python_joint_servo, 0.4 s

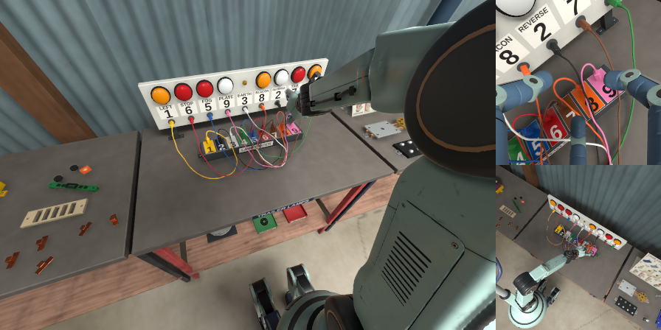R joints 15 4 112 -93 5 -118, 572 -175 197, 75 -31 -58, -66 -41 -63, 59, tips 0 -38 147, 33 18 146, -33 19 147. Torso joints 160. Base. Head -18 50. Camera 54 186 567, 61 -20 -76, -31 -95 0
arm.servo_j([0.253, 0.069, 1.949, -1.630, 0.082, -2.067])
arm.gripper.move(0.059)
arm.move_thumb(0.000, -0.038, 0.147)
arm.move_index(0.033, 0.018, 0.146)
arm.move_middle(-0.033, 0.019, 0.147)
torso.move(0.160)
base.move(0.000, 0.000, 0.000)
head.move(-0.319, 0.867)

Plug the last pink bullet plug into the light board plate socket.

arm.servo_j([0.457, 0.051, 1.971, -1.548, -0.074, -2.214])
arm.gripper.move(0.060)
arm.move_index(0.033, 0.019, 0.146)
head.move(-0.317, 0.866)
